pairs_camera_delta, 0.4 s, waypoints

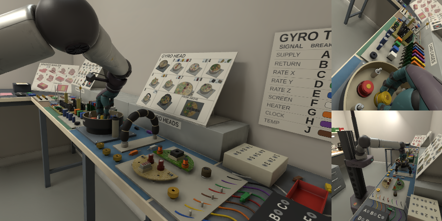R -266 25 789, -7 98 21, -68 -20 70, 17, tips 15 31 124, 24 62 125, 6 63 125, -10 43 56, -22 42 51. Base. Camera 1081, 7 -97 -21

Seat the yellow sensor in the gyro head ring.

position x=+1 y=-7 z=-2 rotation rx=-0.1 ry=+0.0 rz=+0.1 grip=-15 thumb thumb_x=+2 thumb_y=+25 thumb_z=-9 index index_x=-2 index_y=-12 index_z=-4 middle middle_x=+0 middle_y=-15 middle_z=-7 ring ring_x=+0 ring_y=+0 ring_z=+0 little little_x=+1 little_y=-1 little_z=+1
